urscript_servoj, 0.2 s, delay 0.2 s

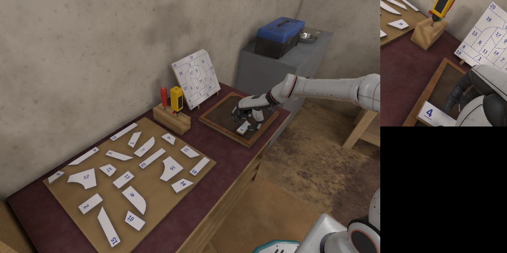R joints 26 11 108 26 42 -69, 621 -168 53, -1 3 -100, 99 13 -1, 15, tips 24 40 155, 25 89 157, 9 64 89, -15 61 79, -31 59 72. Torso joints 408. Base. Camera 240 537 744, 54 -51 -67, -68 -74 1
servoj([0.4590, 0.1929, 1.8794, 0.4489, 0.7355, -1.2089])
rq_move(227)
set_thumb([0.024, 0.040, 0.155])
set_index([0.025, 0.089, 0.157])
set_middle([0.009, 0.064, 0.089])
set_ring([-0.015, 0.061, 0.079])
set_little([-0.031, 0.059, 0.072])
set_torso([0.408])
set_base([0.000, 0.000, 0.0000])

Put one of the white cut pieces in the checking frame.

servoj([0.4634, 0.2013, 1.8802, 0.4488, 0.7161, -1.2080])
rq_move(255)
set_thumb([0.025, 0.051, 0.150])
set_index([0.027, 0.077, 0.152])
set_middle([0.009, 0.063, 0.089])
set_base([0.000, 0.000, -0.0001])
